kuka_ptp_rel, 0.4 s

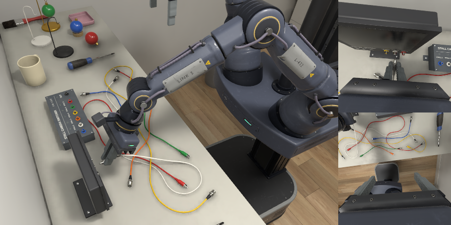R joints -10 10 14 80 -21 98 23, 405 -186 1146, 0 0 -100, 0 -100 0, 110. L joints -37 62 -35 69 1 32 21, 681 47 876, 50 2 -86, 4 -100 0, 10. Torso joints 459. Base. Camera 747 507 1521, -34 -61 -72, -89 45 4

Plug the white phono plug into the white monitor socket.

L: PTP_REL {A1 1.01, A2 0.76, A3 0.36, A4 -2.01, A5 0.08, A6 0.87, A7 -0.38}
L: GRIP(0.4)
